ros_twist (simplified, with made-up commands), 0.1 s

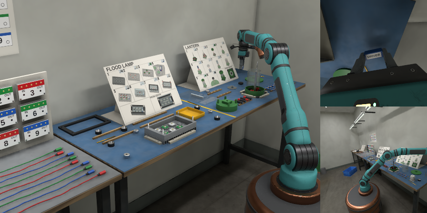R 786 -640 44, 0 0 -100, 33 -94 0, 49. Base. Camera -501 1696 730, 62 -70 -36, -75 -66 1

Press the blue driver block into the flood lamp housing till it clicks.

twist: {linear: {x: -0.068, y: 0.107, z: 0.177}, angular: {x: 0.00, y: 0.00, z: 0.64}}
gripper: {position: 0.039}
cmd_vel: {linear: {x: 0.000, y: 0.000}, angular: {z: 0.00}}
